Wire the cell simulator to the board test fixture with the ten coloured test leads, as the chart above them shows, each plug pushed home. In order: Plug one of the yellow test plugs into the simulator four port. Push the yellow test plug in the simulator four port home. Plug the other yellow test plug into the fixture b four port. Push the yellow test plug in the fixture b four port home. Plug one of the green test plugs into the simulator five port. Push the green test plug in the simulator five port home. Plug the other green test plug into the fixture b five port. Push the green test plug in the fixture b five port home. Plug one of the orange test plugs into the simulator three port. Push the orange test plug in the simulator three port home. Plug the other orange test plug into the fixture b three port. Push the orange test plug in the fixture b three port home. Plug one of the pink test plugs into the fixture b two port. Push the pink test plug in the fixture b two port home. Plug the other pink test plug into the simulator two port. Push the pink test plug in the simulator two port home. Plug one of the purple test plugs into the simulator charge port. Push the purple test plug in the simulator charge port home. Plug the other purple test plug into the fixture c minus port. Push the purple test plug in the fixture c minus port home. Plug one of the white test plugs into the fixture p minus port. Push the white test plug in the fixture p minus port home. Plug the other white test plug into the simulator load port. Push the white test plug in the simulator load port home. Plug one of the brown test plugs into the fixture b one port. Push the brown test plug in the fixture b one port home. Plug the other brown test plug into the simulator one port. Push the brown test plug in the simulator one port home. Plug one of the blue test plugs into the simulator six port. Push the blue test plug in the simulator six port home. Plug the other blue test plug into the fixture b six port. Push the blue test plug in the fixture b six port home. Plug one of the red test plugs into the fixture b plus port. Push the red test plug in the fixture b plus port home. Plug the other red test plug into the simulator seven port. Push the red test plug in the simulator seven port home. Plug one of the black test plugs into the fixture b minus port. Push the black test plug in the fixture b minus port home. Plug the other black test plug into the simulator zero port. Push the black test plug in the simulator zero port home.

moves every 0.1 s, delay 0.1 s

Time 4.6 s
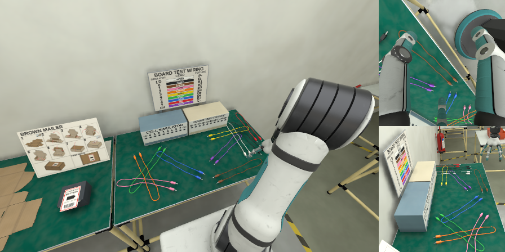C543 R599667364500600500406500467137t500433654i577475651m547565651r453566651l423476651e553540300

Rt500563474i467514501m478471501r522472501l533514501
Ri485506499m490487499r510487499l515507499
Rt500508494i495502499
Rt500498502i495501496m497496496r503496496l507501496
Rt500491507i492500483m496494483r505492484l509499484
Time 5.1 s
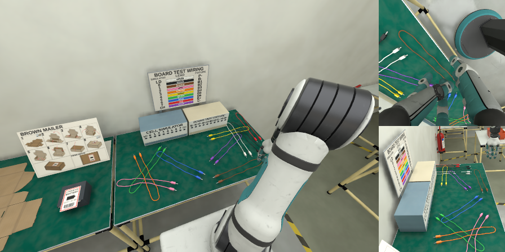C543 R599667364500600500406500467039t500524632i529495656m517524656r485525656l470497656e553540300

Rt500479514i491499465m496493465r502494466l508497465
Rt500485510i501496459m502502459r496502458l497494459
Rt500484509i506496473m502505472l493495472
Rt500491505i507497489m503506488r499503484
Rt500495502i505498497m502504495r498503497l495498497
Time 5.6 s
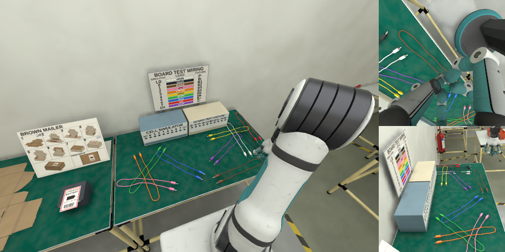C543 R599667364500600500406500467019t500504645i522493612m514519613r486520611l478493612e553540300

Rt500497501i503499497m502503497r499502498l497499497
Rt500498500i495502502l505501502
Ri495502502m501501499r499501499l505501502
Ri495502502l505502502
Ri494501502l505502502
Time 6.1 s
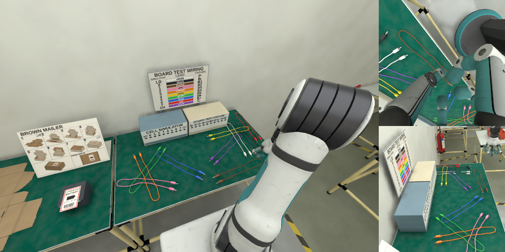C543 R599667364500600500406500467021t500499647i521494613m516522609r484522608l479493612e553540300

Ri495501502l505502501
Ri497501502l504501502
Ri499500503l502500503
Ri500500504l501500504
Ri500500504l500500504
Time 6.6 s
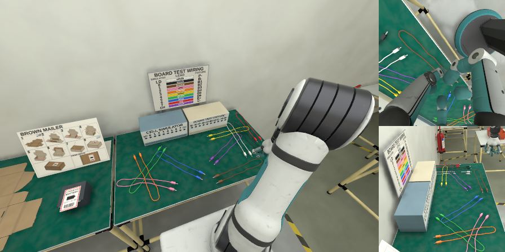C543 R599667364500600500406500467021t500499647i516495618m516522609r484522608l484495618e553540300

Ri501500504l499500504
Ri501500504l499500504
Ri502500504l498500504
Ri502499504l498499504
Ri502499504l498499504
Ri502499504l498499504
Ri502500504l498499504
R500499498i502500504l498499504
Ri502499504l498499504
R499499499i502499504l498500504
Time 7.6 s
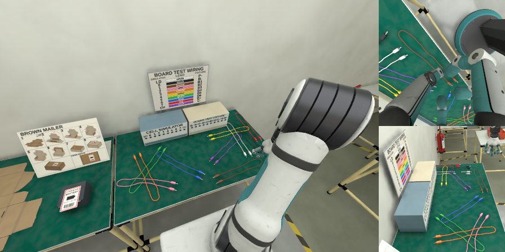C543 R599667363500600500406500467021t500499647i521494629m516522609r484522608l479493628e553540300

Ri502499504l498500504
Ri502499504l498499504
R499500501500501500500i502499504l498499504
R498500502500504500500i503499504l497499504
R494501509500511499500i503499504l497499504
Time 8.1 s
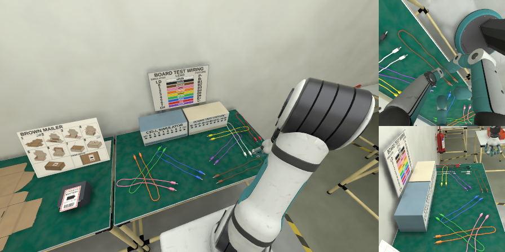C543 R599667364500600500405500468021t500499647i525492635m516522609r484522608l476492635e553540300

R489503518501520498500i503499504l497499504
R484506526500529498500i503499503l497499503
R481507531500535498500i504499503l496499503
R479507534500538497500i504499503l496499503
R479507534500539497500i504499503l496499503
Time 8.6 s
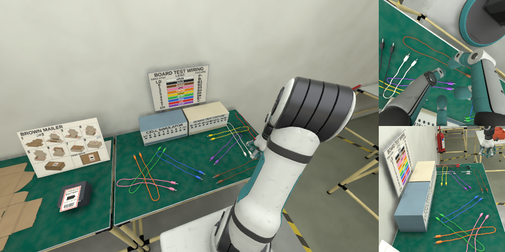C543 R591670377503600499402504517021t500499647i530490641m516522609r484522608l471490640e552543309

R480507534500539498500i503499503l497499503
R480507535499540498500i503499503l497499503
R480508536498542498500i503499503l497499503
R479508538498544498500i503499502l496499503
R478508539498545499500
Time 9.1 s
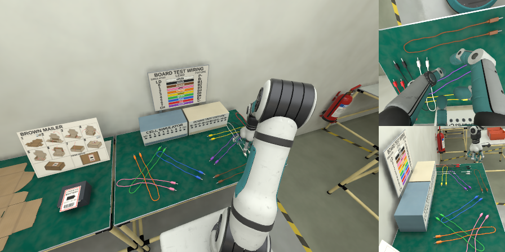C543 R581674394506600493435509575021t500499647i535489645m516522609r484522608l466489645e551550322

R478508539498546499500
R478508539498547499500
R478508538498547500500
R479509538498546501500
R479509537498546502500
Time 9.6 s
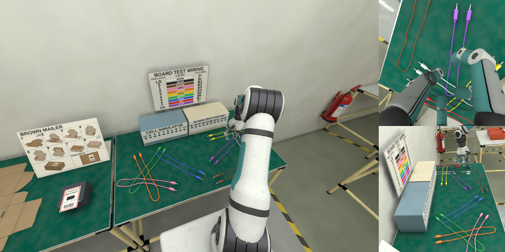C543 R568680418497599485524515596021t500499647i536488646m516522609r484522608l463488647e550569342

R479509537498547502500
R479508536498547502500
R479508535499545502500
R481507530500540502500
R484505524500533503500
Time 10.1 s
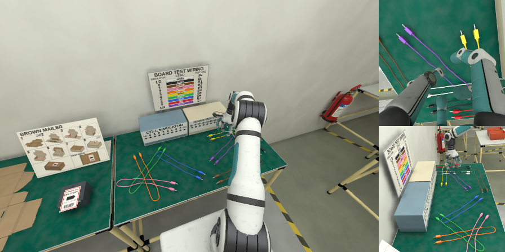C543 R556685438482598490588520544021t500499647i536488646m516522609r484522608l463488647e549586351

R489502516501522502500
R495501508501511501500
R498499502501505500500
hold
R500499499
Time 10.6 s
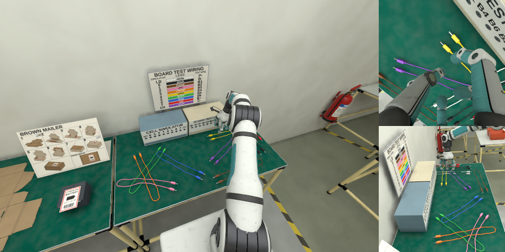C543 R551686444478597496596522517021t500499647i536488646m516522609r484522608l463488647e548588353

hold
Rt500501499
Rt500516487
Rt500518485
Rt500516485
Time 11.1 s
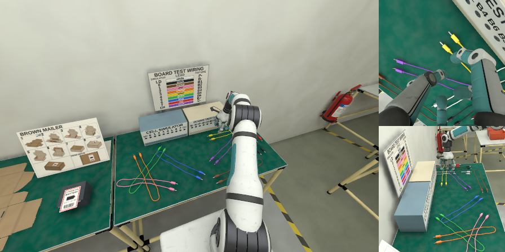C543 R551686444478598496596522517029t500512637i536488646m516522609r484522608l463488647e548588353

Rt500511485
Rt500508486
Rt500506487
Rt500504486
Rt500503486
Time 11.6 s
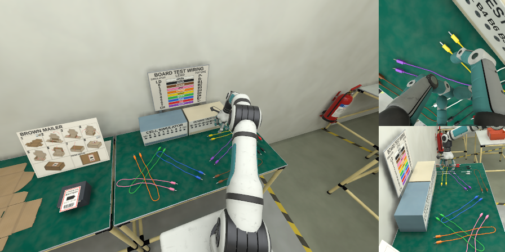C543 R551686444478598496596522517037t500525617i536488646m516522609r484522608l463488647e548588353

Rt500503485
hold
hold
Rt500500499
hold
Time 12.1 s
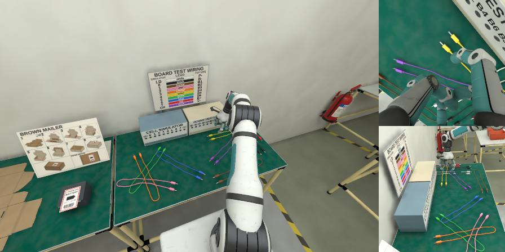C543 R551686444478598496596522517039t500528600i536488646m516522609r484522608l463488647e548588353

hold
R499498498
hold
hold
R500499499
hold
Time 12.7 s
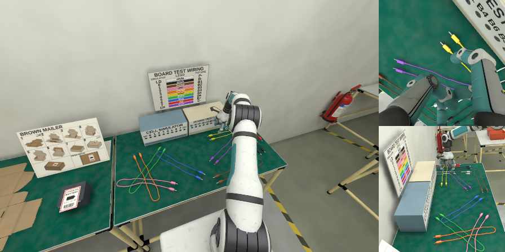C543 R551686444478598496596522517039t500528600i536488646m516522609r484522608l463488647e548588353

R500500499
R500502499500500501500
R500507500500500502500
R500514502500500503500
R499521504499500504500
R498525505499500504500
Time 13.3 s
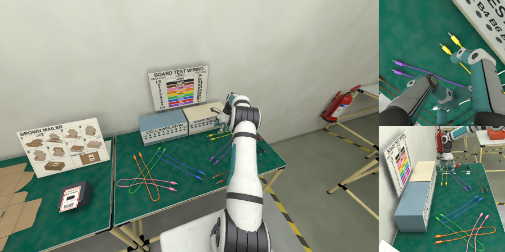C543 R551691445475597496595526517039t500528600i536488646m516522609r484522608l463488647e550595355

R499528505499500505500
R499528504500500505500
R499525504500500504500
R498520503500500504500
R499514502500500503500
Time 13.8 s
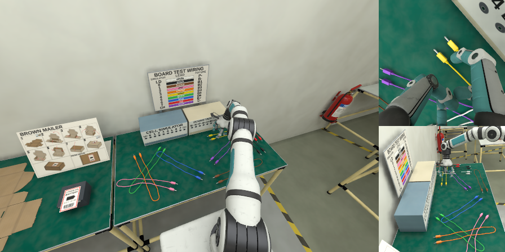C543 R550705448467594494593534516039t500528600i536488646m516522609r484522608l463488647e552613358

R499507500
R499502499
hold
hold
Ri497501500l504501500
Ri494502501l506502501
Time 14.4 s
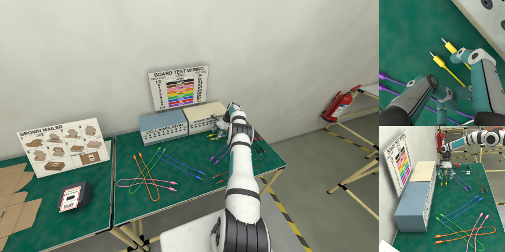C543 R550709449465593494592536516039t500528600i536488646m516522609r484522608l463488647e552616359

Rl506502501
Ri494502501l506502501
Ri494502501l506502501
Ri494502501l506502501
Ri493502500l508502500
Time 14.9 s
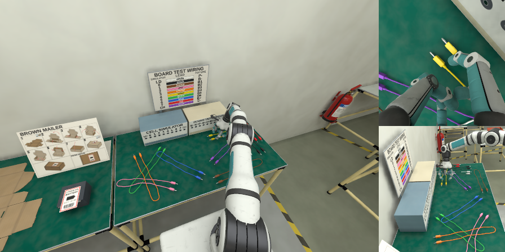C543 R550709449465593494592536516039t500528600i528491648m516522609r484522608l471491648e552616359

Ri492503499l509503498
Ri492503498l508502498
hold
Rl503501499
hold
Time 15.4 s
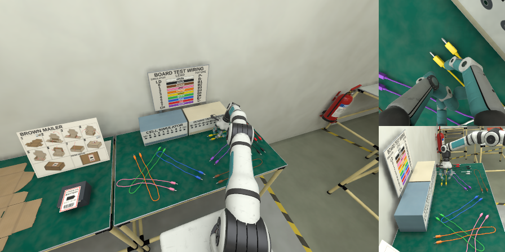C543 R550709449465593494592536516039t500528600i518494647m516522609r484522608l482494647e552616359

hold
R499500498
R497503498
R494508497500499500500
R493513496
R495516496t500500499
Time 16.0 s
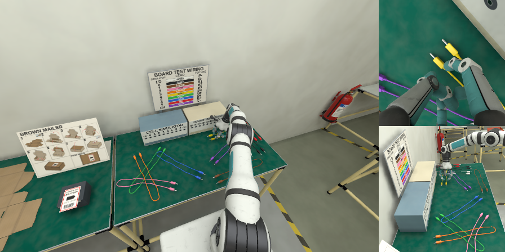C543 R548712448465593493592536517039t500528600i518495646m516522609r484522608l483494647e551617359

R497515498
R499510499
R500505498
Rt500500501
hold
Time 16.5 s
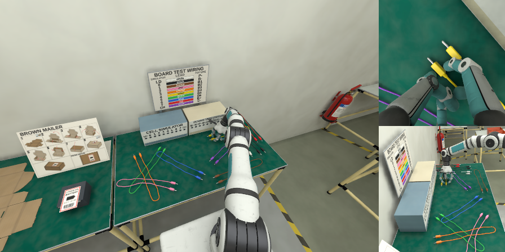C543 R547717448465593493592536517039t500528599i518494646m516522609r484522608l483494646e551621359

Ri499500501
Rl500501500
Ri498501501l500502501
R499499498t500500499l500501500
R499497498i500502500
Ri501502499l500499500
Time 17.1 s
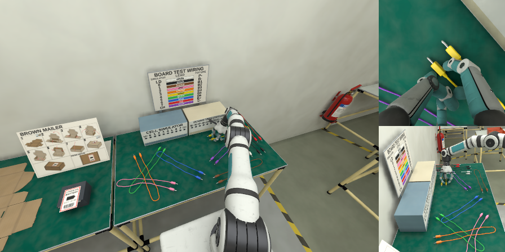C543 R547717448465593494592536517039t500528600i517495648m516522609r484522608l483495647e551621359

Ri501501498l500499500
Rt500500501i501499499
hold
hold
R500499499i500499501
hold
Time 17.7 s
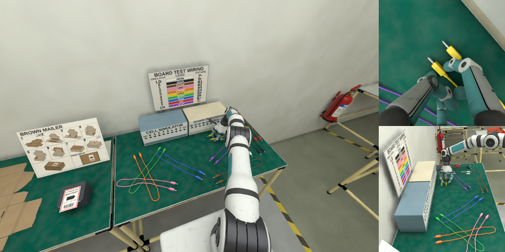C543 R547717448465593493592536517039t500528601i517495646m516522609r484522608l483494647e551620359

R500499499t500500499
R500498499
Ri498501500l504501500
Ri487504493l512504493
Rl513504493
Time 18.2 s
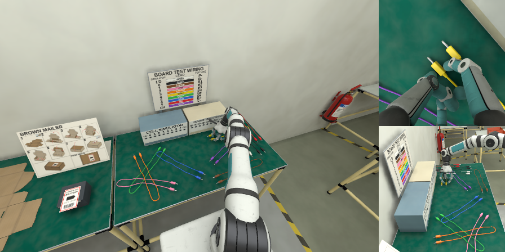C543 R547717448465593493592536517039t500528599i516495647m516522609r484522608l485495647e551621359

Ri487504492l512504492
Ri487503492l512503492
hold
Ri488501493
Ri488500493l512501493
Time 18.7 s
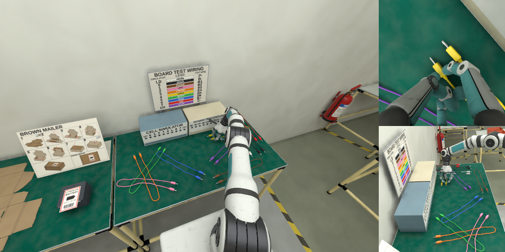C543 R547717448465593493592536517039t500528600i512499644m516522609r484522608l489498643e551621359

hold
hold
R500496499
R500493499
R500485498
R500477498
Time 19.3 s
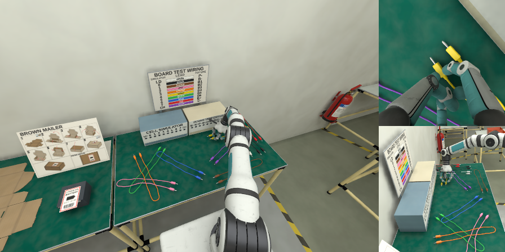C543 R547714448465593493592536517039t500528600i512499644m516522609r484522608l489498643e551618359

R500470498
R499466498
R499463499
R499463499
R500467498
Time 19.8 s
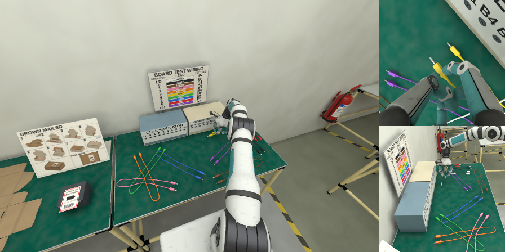C543 R547696448465594494592535517039t500528599i512499644m516522609r484522608l489498643e551604357

R500473498
R500482499
R499490499
hold
hold
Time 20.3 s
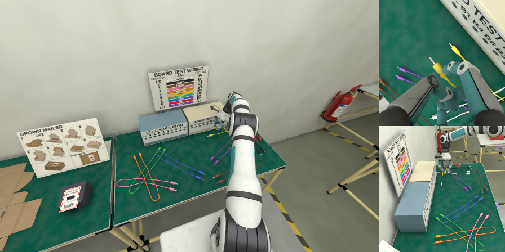C543 R547688448465593493592535517039t500528600i512499644m516522609r484522608l489498643e550600356

hold
B500502500
B500510500
B500521500
B500533499
B501543499
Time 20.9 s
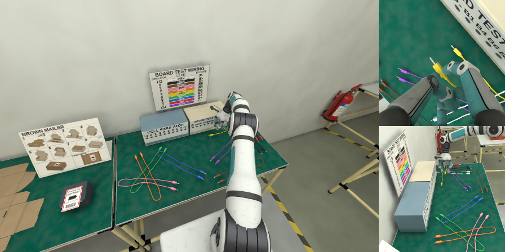C543 R546688448465593493592536517039t500528599i512499644m516522609r484522608l489498643e547600355

B501552499
B501558500
B500562500
B500565499
B501565499
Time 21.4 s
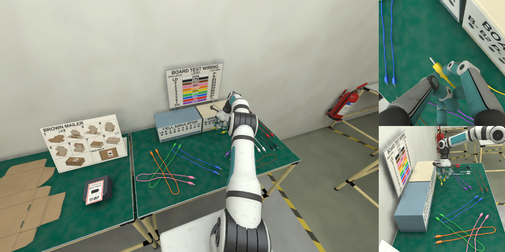C543 R547688448465593493592536517039t500528600i512499644m516522609r484522608l489498643e547600355

B501562499
B501557500
B500551500
B500543499
B500533499
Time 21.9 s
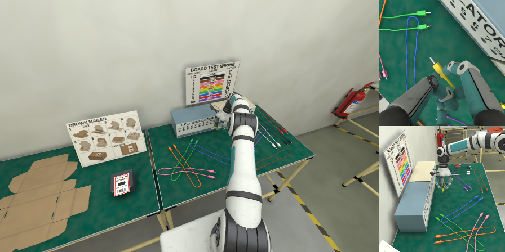C543 R548688448465594493592535517039t500528599i512499644m516522609r484522608l489498643e549600356

B500522500
B500510500
hold
hold
hold
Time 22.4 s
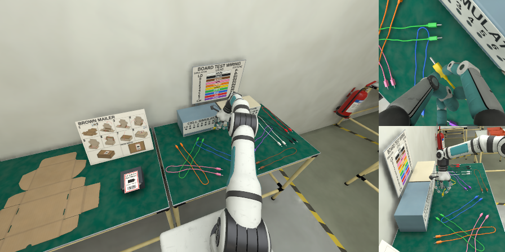C543 R548688448465594493592535517039t500528600i512499644m516522609r484522608l489498643e551600357

hold
hold
hold
hold
R499499498500503498500
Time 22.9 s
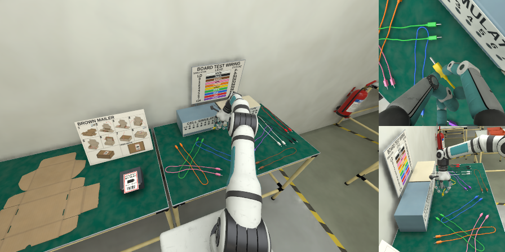C543 R547688448465593493592536517039t500528599i512499644m516522609r484522608l489498643e551600356

R498498497501508496500
R495497494501518493500
R493497491500528489500
R491497489499537490500
R490498489499543493500
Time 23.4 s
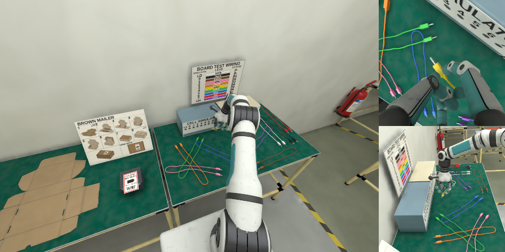C543 R545688446476597503596524485039t500528599i512499644m516522609r484522608l489498643e545583351

R491499488499546496500
R489499489500547500500
R489500492504546503500
R488503496507544505500
R488512504509534505500
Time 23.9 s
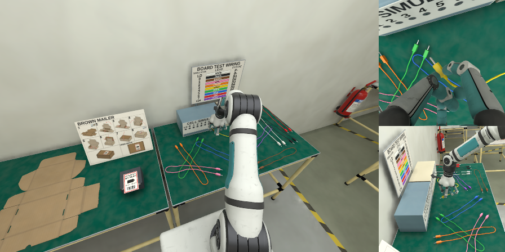C543 R541688442487597518558523422039t500528600i512499644m516522609r484522608l489498643e541572345

R488521514509523504500
R489522519506512502500
R492516520
R495508514502501500500
R497503507501500500500
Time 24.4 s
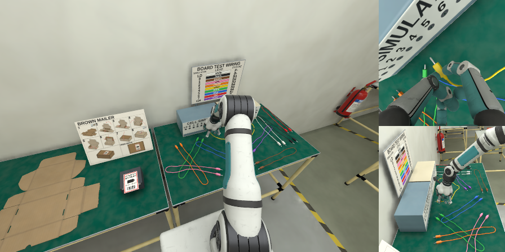C543 R535698451491594534524535409039t500528599i512499644m516522609r484522608l489498643e537577348

hold
hold
hold
R501499501501501500500
R501500503502501501500
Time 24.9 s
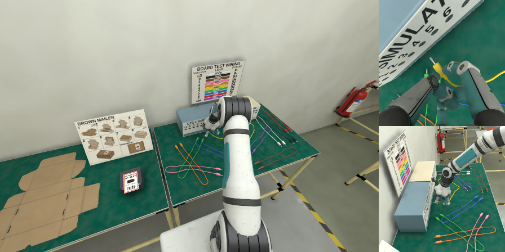C543 R534698452491593535524536410039t500528600i512499644m516522609r484522608l489498643e537578349

R500500507503501501500
R498500510
R496500512
R496500513
R497498510501500500500
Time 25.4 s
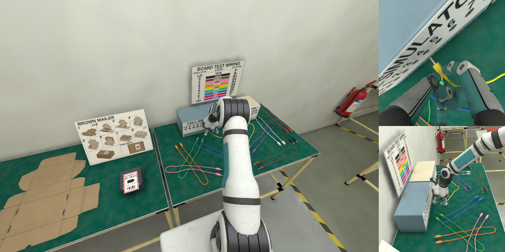C543 R533699458491592537522538410039t500528599i512499644m516522609r484522608l489498643e536582351

R498499505502501501500
R498498503504500502500
R499499502505500502500
R499498503506500502500
R499498503507500502500
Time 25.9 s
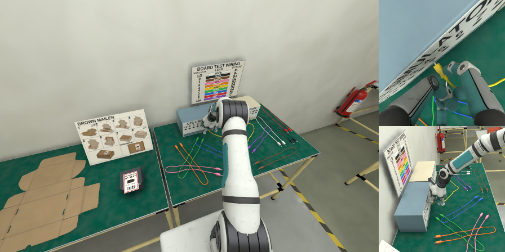C543 R532699461489590542521544413039t500528600i512500643m516522609r484522608l489500643e536582352

R500498503
R499498504
R499499504501500500500
R499499503
R499500501
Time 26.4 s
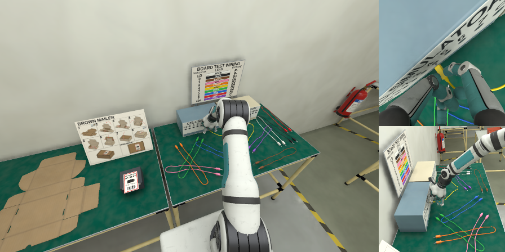C543 R531698462488588547520548415039t500528599i512501643m516522609r484522608l489501643e537582352

R499500501
R500500500
R501498498
hold
hold
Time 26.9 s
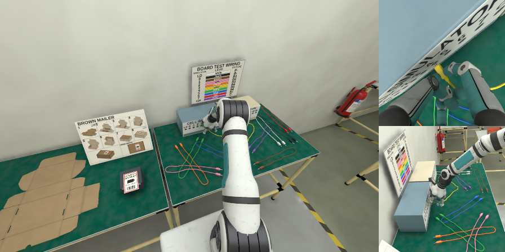C543 R532699462488587547520549415039t500528600i512500643m516522609r484522608l489500643e537582351

hold
Ri506498500l494498500
hold
Ri506498500l494498500
Ri506497500l494497500
Ri503497502l496497502
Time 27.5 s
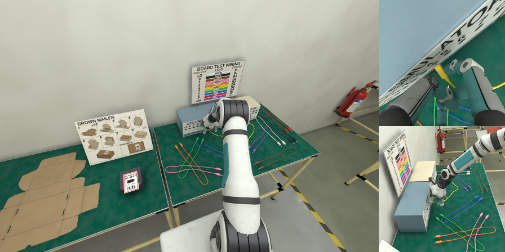C543 R532698462488587547520549415039t500528600i517499643m516522609r484522608l483498643e537582351

Ri500497503l499497503
Ri497498502l503498502
Ri498499502l503499502
Rl501499501
hold
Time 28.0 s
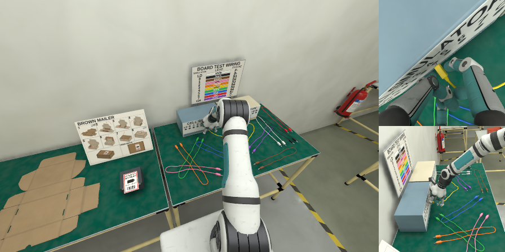C543 R532698462488587547520549415039t500528599i518495646m516522609r484522608l483495645e537582351

hold
R500499498
R501500497500499500500
R502500495500497500500
R503501493501495500500
R503501492501495501500
